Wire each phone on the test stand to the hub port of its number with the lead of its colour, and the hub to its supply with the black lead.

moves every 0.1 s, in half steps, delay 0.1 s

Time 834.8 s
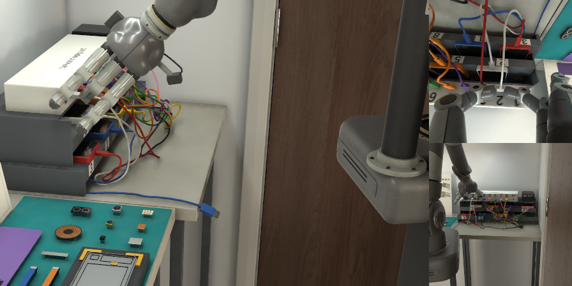C523 R450602540432573507491501400015t500480658i530609669m500517660r470604672e576492531

R518474498501506476500t500501500i500507495r500515490
R527468495499510465500i500514489r500513490
R537464491496516460500i500512490
R557470485485534465500r500504496
R579482479469558472500i500505496r500505496
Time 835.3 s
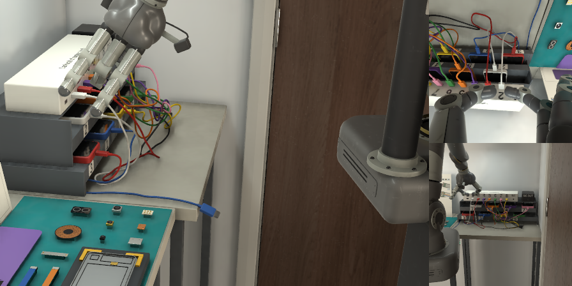C523 R460595538458590511476501403014t500480658i530620661m500518660r470620661e579490531

R593490475462576481500i500505496
R595498471461586487500
R589506468465592489500r500501498
R578512466470594490500
R568518465475592490500
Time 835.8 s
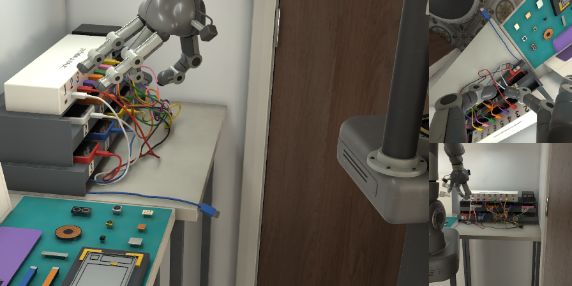C523 R484595531475597506413480454014t500480658i530623658m500518660r470624657e591486526

R560522467479586492500
R549522472484578493500r500500501
R535520476490564495500
R523520481495554496500r500500501
R522522482495550496500
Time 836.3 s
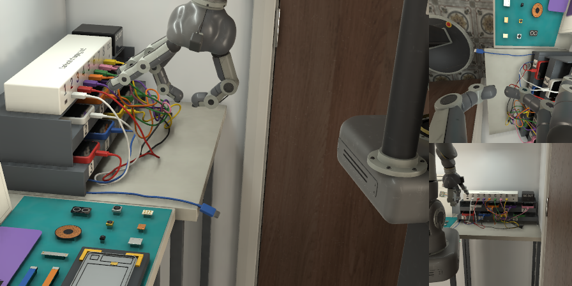C523 R496601523484598508404483523014t500480658i530623658m500518660r470625657e595486524

R520520483496548498500
R515522483500548496500
R511524484501548494500r500501499
R509524485501548494500
R513528483501556494500
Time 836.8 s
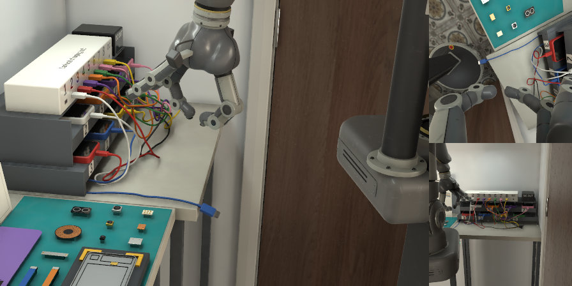C523 R501607519493599512425486564014t500480658i530623658m500518660r470623658e589487523

R513536480502570492500r500502498
R511548476500582488500e437520490
R502562477499582487500
R496568482497576488500
R488566489495564489500
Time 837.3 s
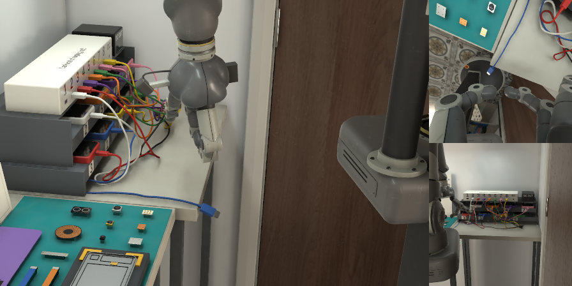C523 R503621513513599511486491599014t500480658i530623658m500518660r470623659e571493521

R487558491495552489500
R490548495495540492500
R491534496495528496500
R496516498497514499500
hold
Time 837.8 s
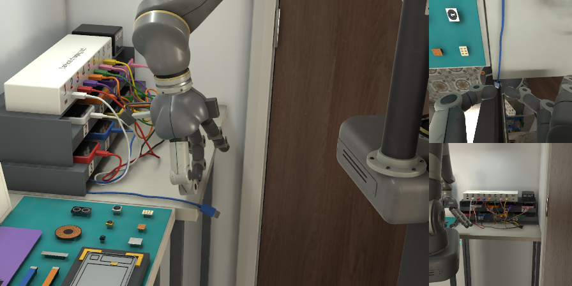C523 R500633512522598501520495598014t500480658i530623658m500518660r470623659e559500522

hold
hold
R500502500
R500512500499500503500
R500522500500500504500
R500526500500502504500
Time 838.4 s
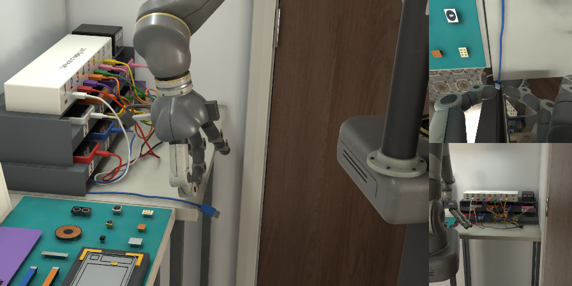C523 R500635512520598501519495598014t500480658i530623658m500518660r470623659e558500522

R502528499500502504500
R502526499
R500520500501500502500
hold
R500502500
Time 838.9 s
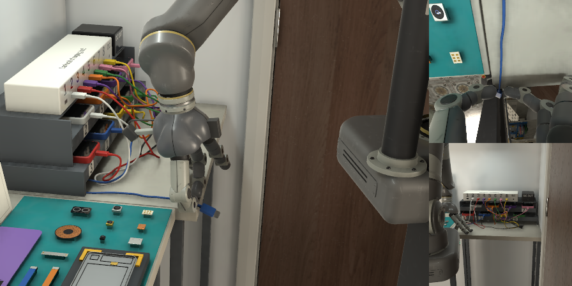C523 R500641511518598501520495598014t500480658i530623658m500518660r470623659e556502522

hold
hold
R502492499504500500500t500498500m500502500
R504486500508498502500
R503488498505500504500
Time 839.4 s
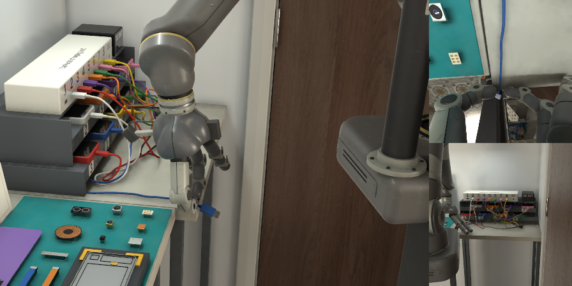C523 R500640511518598503520493598015t500480658i530623658m500518660r470623659e557501521

R504494500503500505500
R514496496512500511500
R523494488522500517500
R523496483525500517500
R517504489522502512500
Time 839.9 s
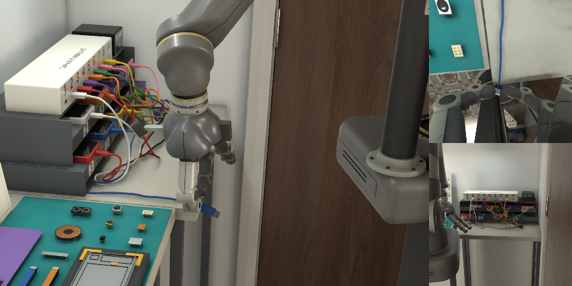C523 R504638510508599515521483596018t500479658i530623658m500520660r470623659e564497514

R515508493518502510500
R515508493518502510500
R510512496514502508500e498504485
R500520504508500505500e485508498
R496520509
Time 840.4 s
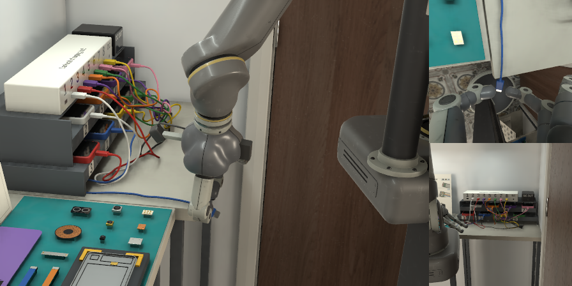C523 R507641509499595530525471592018t500479658i530623658m500520660r470623659e565498508

R497514507
R499506503
hold
R500500500
hold
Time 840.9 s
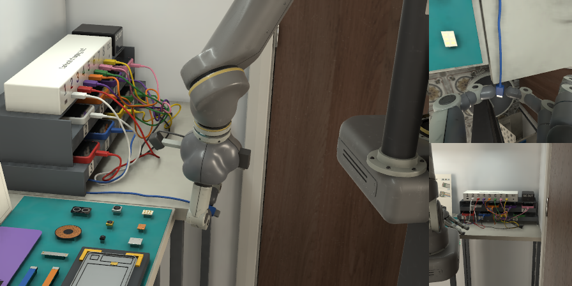C523 R506644510499595530525471592018t500479658i530623658m500520660r470623659e563499508

hold
hold
hold
hold
R502500499513498501500e494506487
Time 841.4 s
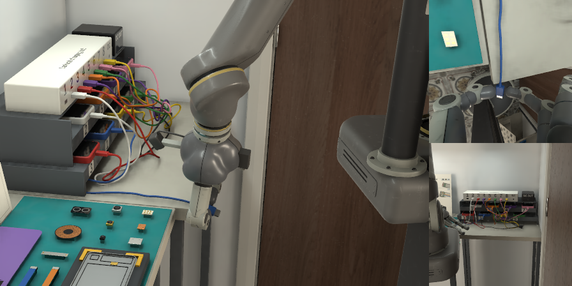C523 R506644510499595530525471592018t500479658i530623658m500520660r470623659e563499508

R501500497523496502500
R500500496517496501500e491510482
hold
hold
hold
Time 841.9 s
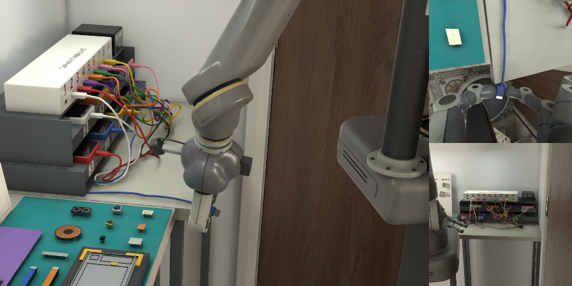C523 R506644510497591540523461589018t500479658i530623658m500520660r470623659e561500505

hold
hold
hold
Rt500506500m500494500r500502498
hold
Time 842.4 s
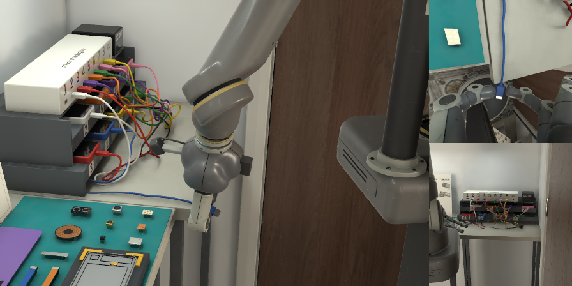C523 R506644510497591541523461589016t500479658i530623658m500519660r470623659e561500505

hold
Rt500502498i500501499m500495497r500502498
Rt500507495i500498502m500487492r500499501
Rt500512492i500494505m500479486r500495504
Rt500513491i500491507m500478486r500492506
